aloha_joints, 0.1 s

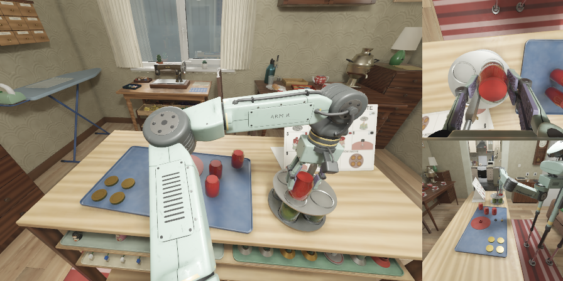R joints -26 110 75 107 -114 -98 -81, 599 -238 178, 0 0 -100, 10 100 0, 57. Torso joints 611. Base. Camera 244 6 559, 82 6 -57, 7 -100 0
[-0.446, 1.921, 1.306, 1.875, -1.986, -1.705, -1.409, 0.47, 0.611, 0.000, 0.000, 0.000]

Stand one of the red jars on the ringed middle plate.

[-0.448, 1.905, 1.320, 1.894, -1.968, -1.690, -1.417, 0.39, 0.611, 0.000, 0.000, 0.000]
